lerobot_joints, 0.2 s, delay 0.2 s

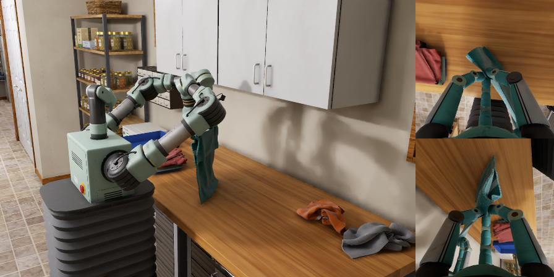R joints 128 23 -90 102 -101 110 101, 439 -49 303, 24 8 -97, -55 83 -7, 6, tips 0 -9 147, 11 6 146, -8 8 146. L joints 128 7 -109 62 -101 111 -42, 591 56 303, 24 7 -97, 55 -83 8, 2, tips 0 10 147, -1 -7 144, -10 -3 145. Torso joints 391. Base. Camera -418 -1452 765, 53 80 -28, 84 -55 1
{"right_j1.pos": 128.4, "right_j2.pos": 23.3, "right_j3.pos": -89.5, "right_j4.pos": 102.4, "right_j5.pos": -101.1, "right_j6.pos": 110.2, "right_j7.pos": 101.3, "right_grip.pos": 4, "right_thumb_x.pos": 0.0, "right_thumb_y.pos": -8.8, "right_thumb_z.pos": 146.9, "right_index_x.pos": 11.3, "right_index_y.pos": 5.9, "right_index_z.pos": 145.7, "right_middle_x.pos": -7.6, "right_middle_y.pos": 7.6, "right_middle_z.pos": 146.1, "left_j1.pos": 127.8, "left_j2.pos": 7.5, "left_j3.pos": -109.2, "left_j4.pos": 62.1, "left_j5.pos": -100.7, "left_j6.pos": 110.7, "left_j7.pos": -42.4, "left_grip.pos": 2, "left_thumb_x.pos": 0.0, "left_thumb_y.pos": 10.3, "left_thumb_z.pos": 147.0, "left_index_x.pos": -0.8, "left_index_y.pos": -6.8, "left_index_z.pos": 143.8, "left_middle_x.pos": -10.2, "left_middle_y.pos": -2.6, "left_middle_z.pos": 144.7, "t1.pos": 391.3, "forward.pos": 0.0, "left.pos": 0.0, "turn_left.pos": 0.0}

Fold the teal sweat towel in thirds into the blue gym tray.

{"right_j1.pos": 129.2, "right_j2.pos": 23.1, "right_j3.pos": -85.8, "right_j4.pos": 105.1, "right_j5.pos": -102.5, "right_j6.pos": 109.3, "right_j7.pos": 117.7, "right_grip.pos": 12, "right_thumb_x.pos": 0.0, "right_thumb_y.pos": 14.4, "right_thumb_z.pos": 132.5, "right_index_x.pos": -15.0, "right_index_y.pos": -8.6, "right_index_z.pos": 127.0, "right_middle_x.pos": 15.8, "right_middle_y.pos": -9.1, "right_middle_z.pos": 126.1, "left_j1.pos": 129.6, "left_j2.pos": 3.1, "left_j3.pos": -110.6, "left_j4.pos": 58.6, "left_j5.pos": -101.6, "left_j6.pos": 110.4, "left_j7.pos": -53.9, "left_grip.pos": 12, "left_thumb_x.pos": 0.0, "left_thumb_y.pos": -12.6, "left_thumb_z.pos": 133.0, "left_index_x.pos": -18.5, "left_index_y.pos": 10.9, "left_index_z.pos": 126.0, "left_middle_x.pos": 14.5, "left_middle_y.pos": 8.2, "left_middle_z.pos": 127.8, "t1.pos": 391.3, "forward.pos": -0.1, "left.pos": 0.0, "turn_left.pos": 0.0}
